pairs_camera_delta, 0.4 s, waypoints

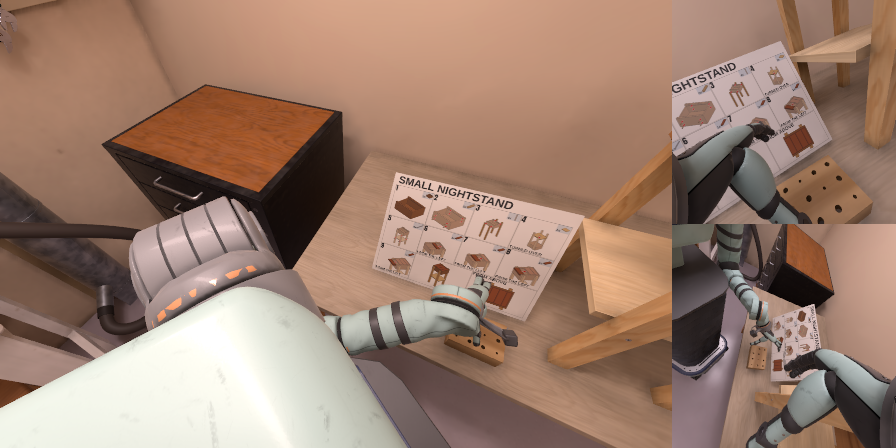R 424 101 185, 21 83 52, -38 -42 82, 81, tips 13 -10 104, 18 89 104, 3 89 105. L 321 200 580, 42 71 57, -45 70 -55, 81, tips 13 30 90, 18 -110 90, 3 -110 91. Base. Head 56 49. Camera 1443, -5 -63 -77

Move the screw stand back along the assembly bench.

R: position x=+0 y=+0 z=+1 thumb thumb_x=+0 thumb_y=+0 thumb_z=+0 index index_x=+0 index_y=+0 index_z=+1 middle middle_x=+0 middle_y=+0 middle_z=+0 | L: position x=+0 y=+32 z=+38 rotation rx=+0.2 ry=-0.2 rz=-0.3 thumb thumb_x=+0 thumb_y=-5 thumb_z=+4 index index_x=+0 index_y=+7 index_z=+5 middle middle_x=+0 middle_y=+7 middle_z=+5 | base forward=+0 left=+0 turn_left=+0.0
